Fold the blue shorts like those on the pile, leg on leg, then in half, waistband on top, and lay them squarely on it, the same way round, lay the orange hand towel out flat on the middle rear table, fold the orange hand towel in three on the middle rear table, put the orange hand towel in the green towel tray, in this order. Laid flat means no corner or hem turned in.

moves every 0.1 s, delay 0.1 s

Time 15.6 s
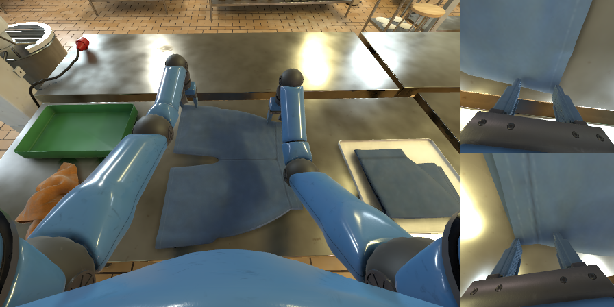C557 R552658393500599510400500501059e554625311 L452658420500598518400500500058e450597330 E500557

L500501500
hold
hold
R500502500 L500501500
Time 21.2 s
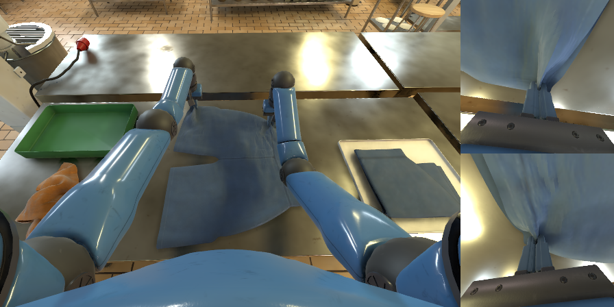C557 R547660393501600509400500501005e551625312 L458660420500598517400500500004e453594331 E500557

R500499487502501500500 L500489487503500500500
R499497485503501500500 L500485484503500500500
R499496485503500500500 L500484482503500500500
R500496485503500500500 L500484483503500500500
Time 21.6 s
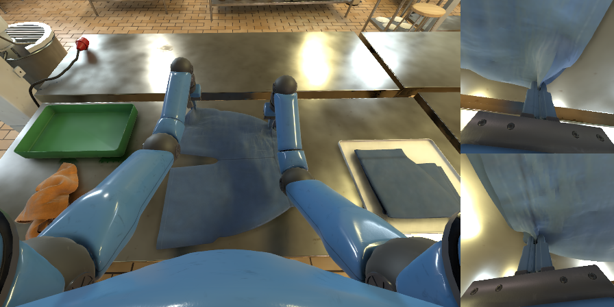C557 R547659387500599514400500502005e551630306 L459655414500598522400500501004e453610323 E500557

R500496487503500500500 L500487486502500500500
R500497490 L500490489502500500500
R500498494501500500500 L500494493
hold
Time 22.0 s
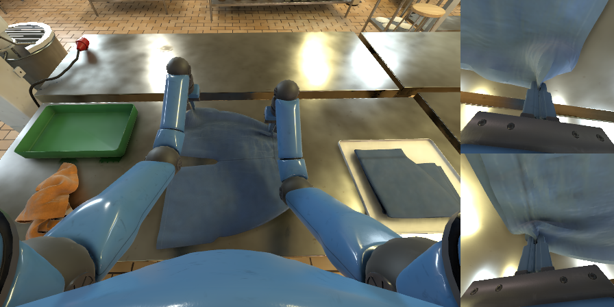C557 R547658382500599517400500501005e551635301 L459650408500597526400500501004e452618318 E500557

hold
hold
hold
hold
R500496500e500495500 L500495500e500495500
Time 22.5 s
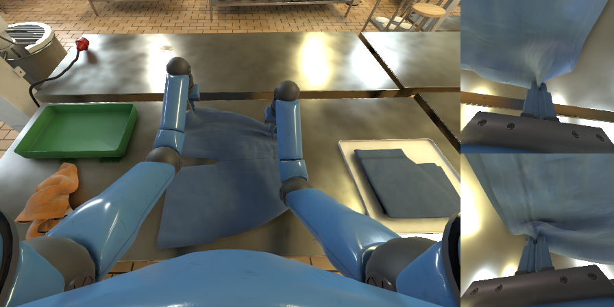C557 R546658382500598517400500501005e551635300 L459650408500597525400500501004e452618317 E500557

R500488500e500488500 L500488500e500488500
R500481499e500482500 L500481500e500482500
R500475499e500479501 L500476499e500479501
R500474499e500478502 L500474499e500478501
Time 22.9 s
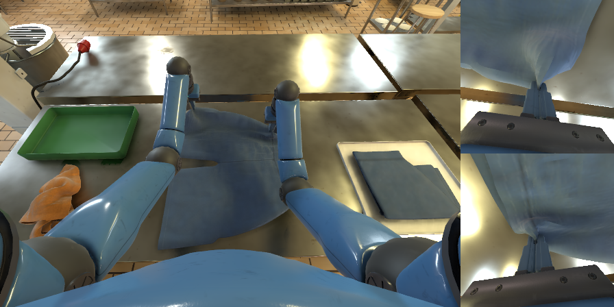C557 R546658382500598517400500501005e551635300 L459649408500597526400500501004e452618317 E500557

R500478500e500479501 L500477499e500479500
R500480500e500480500 L500479500e500480500
R500481500e500480500 L500481500e500481500
R500481500e500481500 L500482500e500481499
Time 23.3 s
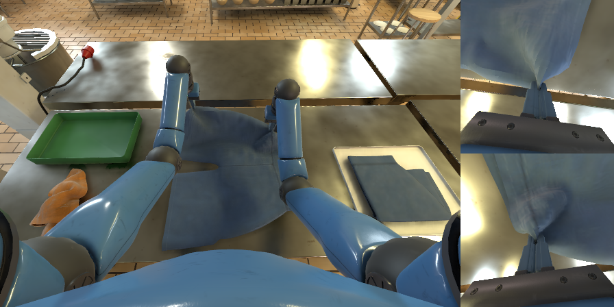C557 R546656382500598517400500501005e551635301 L459648408500597526400500501004e452618318 E500557

R500481499e500480500 L500481499e500481500
R501481499e500481499 L500481499e500481499
R501486499e501482498 L500486499e500482498
L500494500
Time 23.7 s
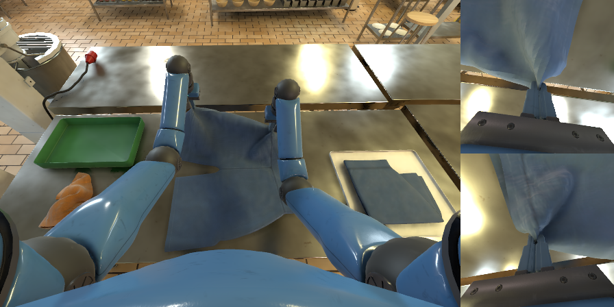C557 R547657382500598517400500501005e551635301 L459648408500597526400500501004e452618317 E500557

hold
hold
hold
hold
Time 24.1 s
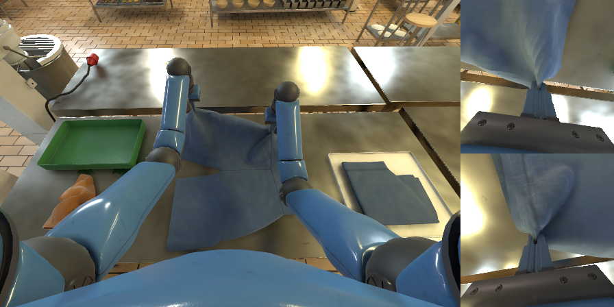C557 R547658382500598517400500501005e551635300 L459650408500597526400500501004e452619317 E500557

hold
hold
hold
R500499500 L500498499
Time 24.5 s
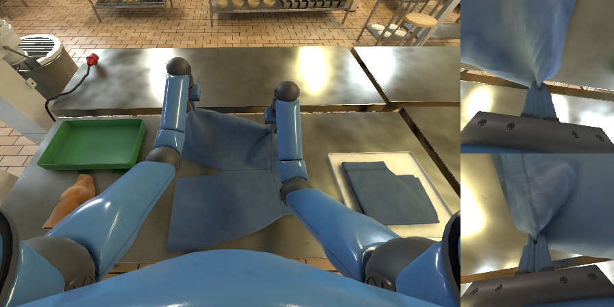C557 R547658382500598517400500501005e551635300 L459650408500597526400500501004e452618317 E500557

R500497498503500500500 L500493493503500500500
R500496495505500500500 L500486487505500500500
R500495493507500500500 L500481481507500500500
R500494492509500500500 L501477477508500500500
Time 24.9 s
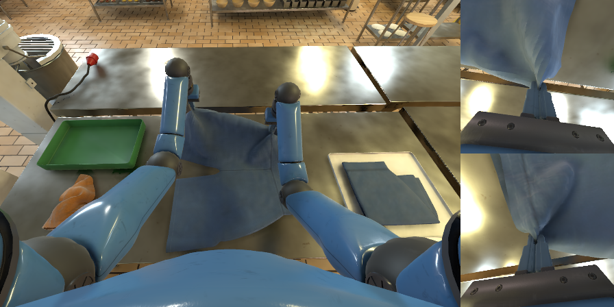C557 R547657381500598521400500501005e551637297 L459647405501596529400500501004e452622314 E500557

R500493490510499500500 L501477474509500500500
R500494490510499500500 L501477473509500500500
R500495490511500499500 L502478471510500500500
R500495490512500499500 L502479469510500500500
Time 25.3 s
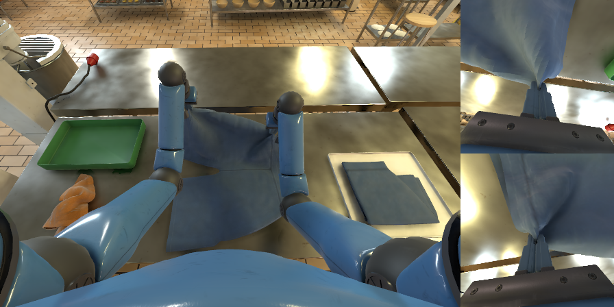C557 R547655378500594535400499500005e551642289 L459637394501591542400500501004e452631306 E500557

R500496490511500500500 L501481468509500500500
R500497490510500500500 L500482468509500500500
R500497490510500500500 L500484470508500500500
R500498491509500500500 L501486472507500500500
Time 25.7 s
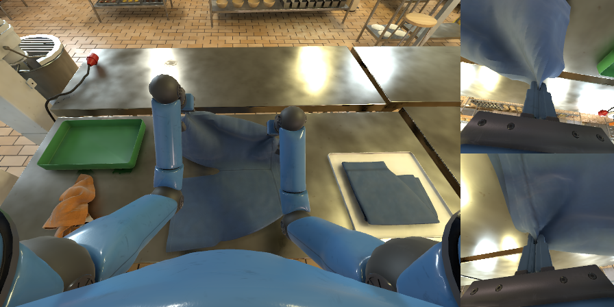C557 R547653373500586550400500500005e552648278 L459628381501583556400500501004e453639295 E500557

R500499492508500500500 L501489476506500500500
R500499494507500500500 L500492480505500500500
R500499496 L500496488503500500500
hold
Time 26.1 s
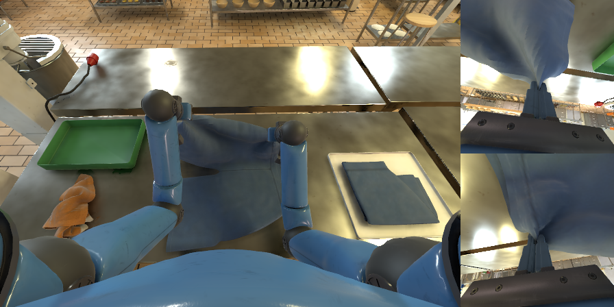C557 R547653370500579561400500500005e552651268 L459623370501577564400500501004e452644287 E500557

hold
hold
hold
hold
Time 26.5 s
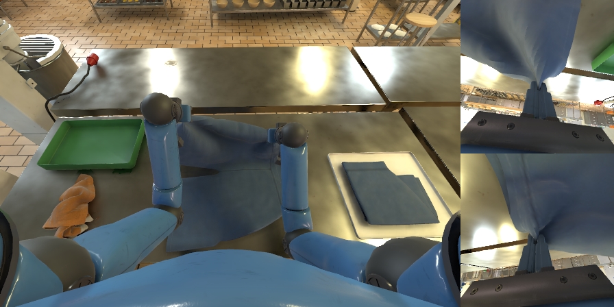C557 R547653369500579561400500500005e552651267 L460623369501577564400500501004e453644286 E500557

hold
hold
hold
hold
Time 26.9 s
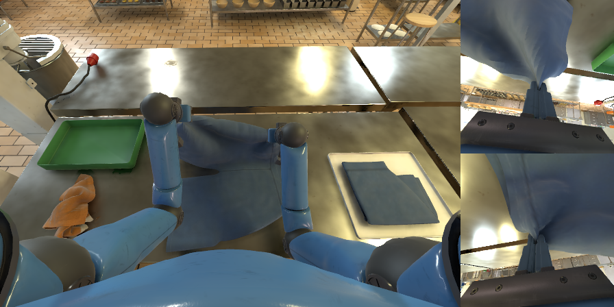C557 R547653369500579561400500500005e552651268 L460623369501577564400500501004e453644286 E500557

hold
B495500500
B484500500
B469500500
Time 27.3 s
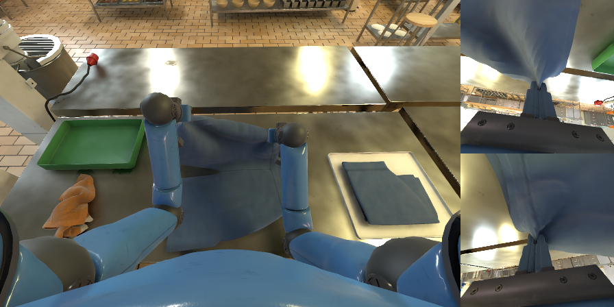C557 R547653369500579561400500500005e552651267 L460624369501577564400500501004e453644285 E500557

B456500500
B447500499
B442500499
B441500500
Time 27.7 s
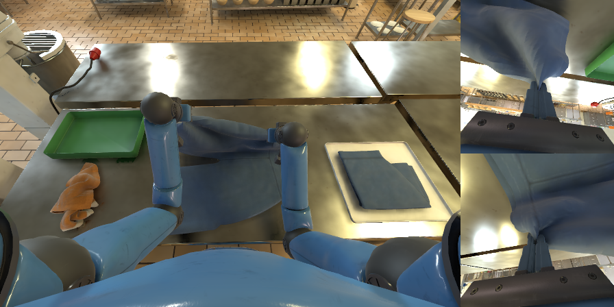C558 R547653369500579561400500500005e552651267 L460624369501577564400500501004e453644285 E500557

B444500500
B452500500
B462500500
B475500500
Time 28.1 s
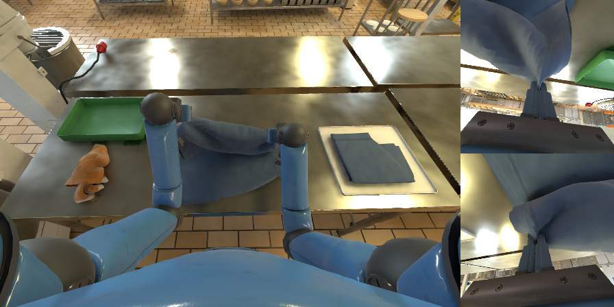C557 R547652370500579562400500500005e552651269 L460623369501576564400500501004e453644287 E500557

B489500499
hold
hold
R500502504
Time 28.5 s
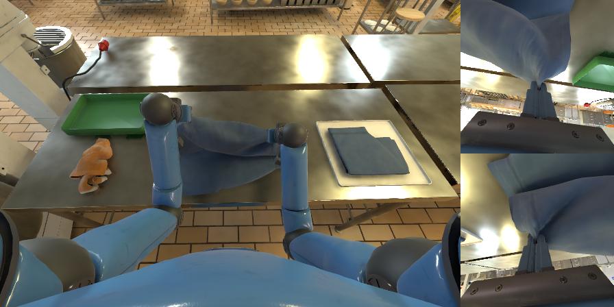C557 R547652370500579562400500500005e552651269 L460623369501576565400500501004e453644288 E500557

hold
hold
hold
hold
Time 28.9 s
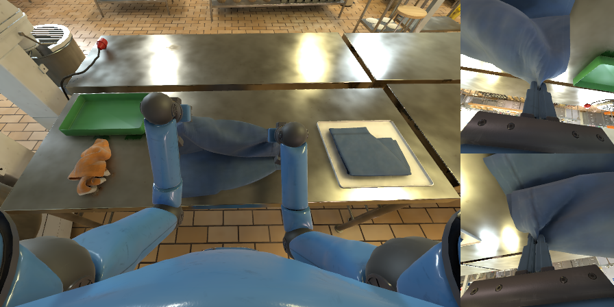C557 R547653369500579561400500500005e552651267 L460623369501577564400500501004e453644286 E500557

hold
hold
hold
hold
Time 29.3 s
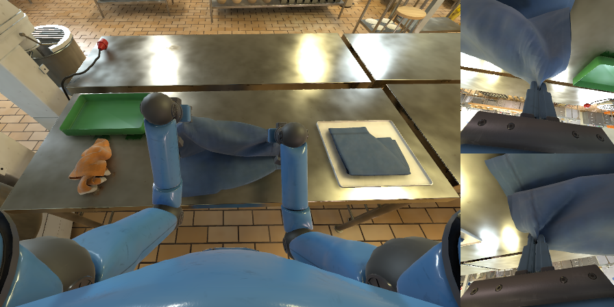C557 R547653369500579561400500500005e552651267 L460623369501577564400500501004e453644286 E500557

hold
hold
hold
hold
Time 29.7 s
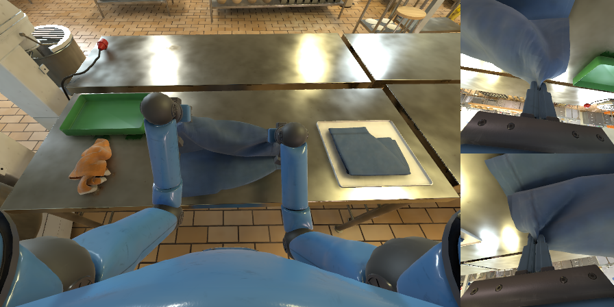C557 R547653370500579561400500500005e552651268 L460623369501577564400500501004e453644286 E500557

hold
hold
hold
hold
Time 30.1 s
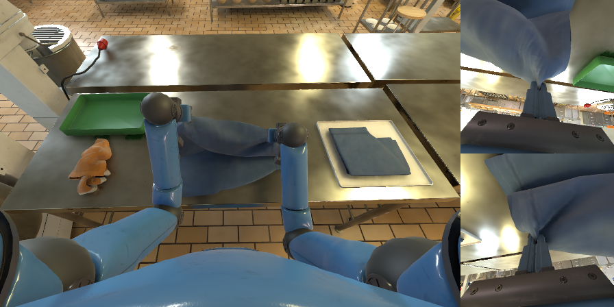C557 R547653369500579561400500500005e552651267 L460623369501577564400500501004e453644286 E500557

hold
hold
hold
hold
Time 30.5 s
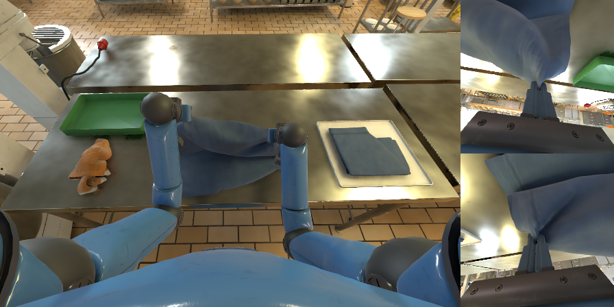C557 R547653369500579561400500500005e552651268 L460623369501577564400500501004e453644286 E500557

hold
R500501498502500500500 L500502493502500500500
R500502496505500500500 L500505486505500500500
R500503494506500500500 L499507481507500500500
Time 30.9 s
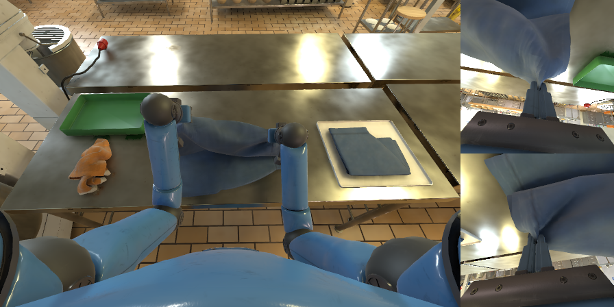C557 R547653369500578562400500500005e552651266 L460624368501576565400500501004e452645284 E500557

R500503493507500500500 L499508479507500500500
R500504494508500500500 L499510478507500500500
R500505495508500500500 L499512477508500500500
R500506494508501500500 L499515477509499500500
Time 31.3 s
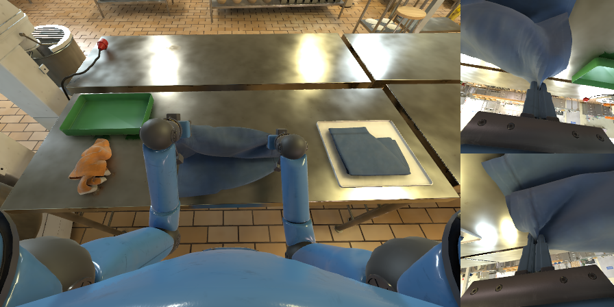C557 R546655367500572570400500500005e553653258 L459628359501569573400500501004e451651269 E500557

R500506493509501500500 L499517477510499500500
R500505493510500500500 L500518477510500500500
R500506493510500500500 L500519476510500500500
R500507494509500500500 L499521477510500500500
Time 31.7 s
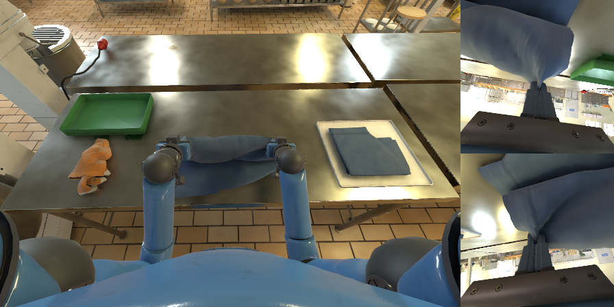C557 R546658364501562579400500501005e554654245 L459635349501558582400500501004e446654242 E500557

R500508494508500500500 L499522479509500500500
R500508494508500500500 L499524481508500500500
R500508495507500500500 L499526482508500500500
R501508495506500500500 L499527483507500500500
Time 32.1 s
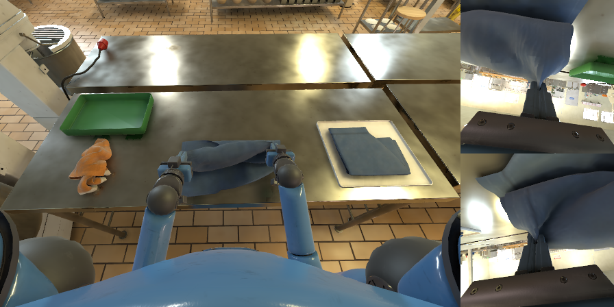C557 R546661362500551586400500501005e556654235 L459645340501546589400500501004e439649217 E500557

R501508495506500500500 L500528484507500500500
R500508496506501500500 L500528486507500500500
R500507496506501500500 L499527487506500500500
R500507496505500500500 L499526489505500500500
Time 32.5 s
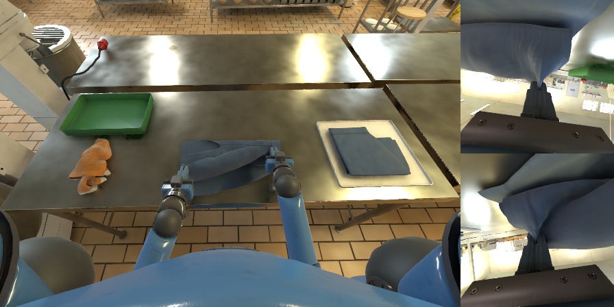C557 R546664360501543590400500501005e557653229 L458658333501536593400500501004e432642203 E500557

R500507497504500500500 L500524491505500500500
R501506498504500500500 L500522492504500500500
R500504498504500500500 L499519494503500500500
R500502498 L499511496502499500500
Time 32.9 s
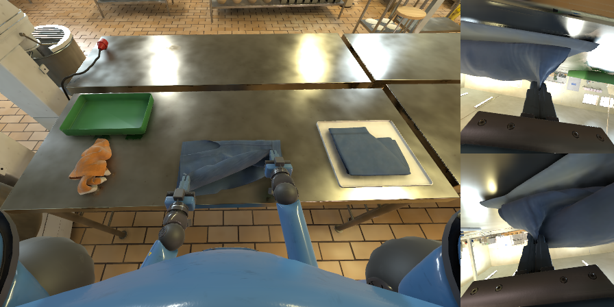C557 R546667358501536593400500501005e558652224 L458668328501529596400500501004e428639199 E500557

hold
hold
L500500500
hold
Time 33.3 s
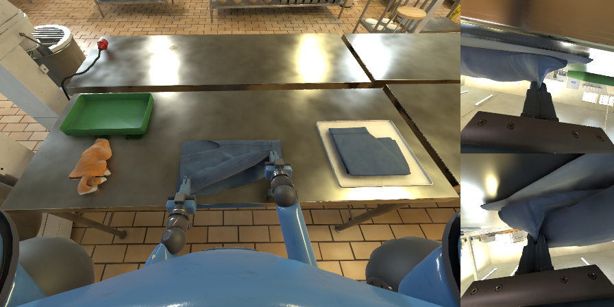C557 R546668357501535594400500501005e558651223 L458671327501528596400500501004e427639199 E500557

hold
hold
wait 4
R501492505 L500486506
R501485509501500500500 L500472512
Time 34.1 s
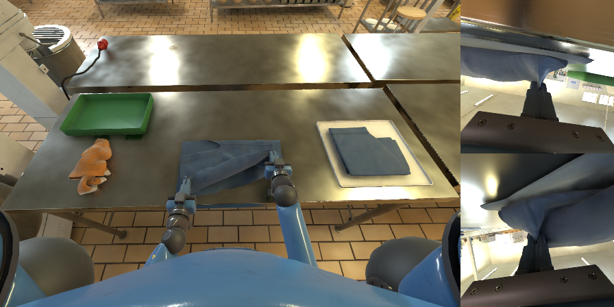C557 R546668358501535594400500501005e558651223 L458671327500528596400500500004e426639199 E500557

R501482511 L500467515
R501483512501500500500 L500468516
R500484512501500500500 L500470517
R500484512 L500471519
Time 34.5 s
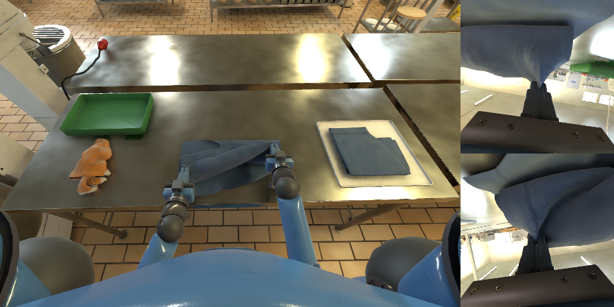C557 R546660363500533594400500500005e557653228 L458657334500528596400500500004e431641202 E500557

R500485513501500500500 L500472520
R500487513502501500500 L500473521
R500488514 L500476522
R501489515501500500500 L500477523
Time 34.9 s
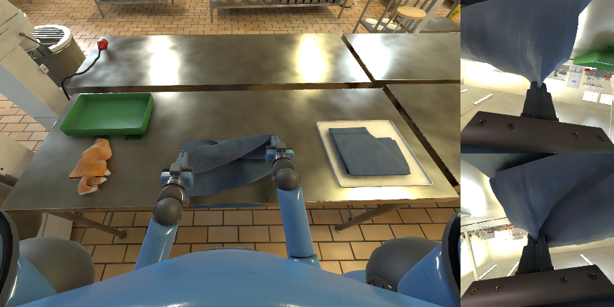C557 R546654368501531595400500501005e556654235 L458645343500528596400500500004e437647210 E500557

R501489516 L499478527
R500490518 L500479531
R500491521 L500479536
R500491524 L500478540
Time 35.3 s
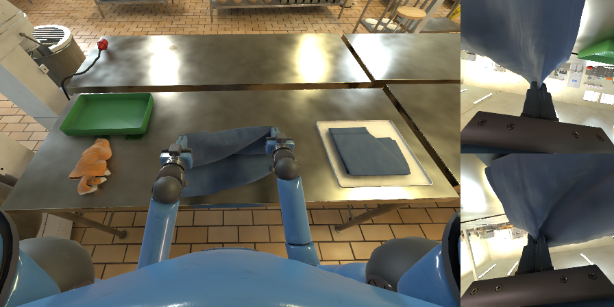C557 R547649376501531595400500501005e555654243 L458635356500528596400500500004e442652226 E500557

R500491525 L500479543
R500492525 L501480545
R500492524 L500481543
R500492523 L500483540
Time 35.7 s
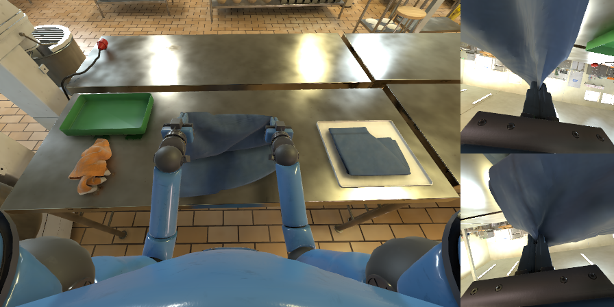C557 R547646387501531595400500501005e554654254 L459626375500528596400500500004e447654250 E500557

R500494520 L500486535
R500495516 L500487530
R500496511 L500491522
R500497507 L500494513
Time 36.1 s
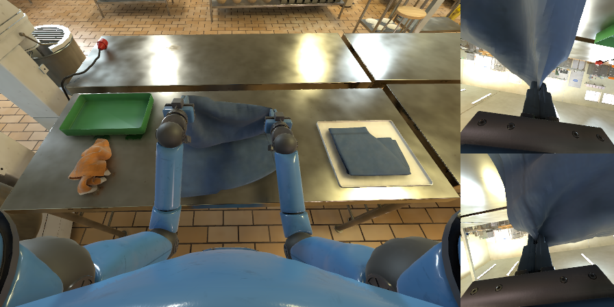C557 R547644395501531595400500501005e553652264 L459621390500528596400500500004e450651268 E500557

R500500501501500500500 L500499501501501500500
R500502496 L500504492502501500500
R500503491502500500500 L500508483503500500500
R500504488 L500511478
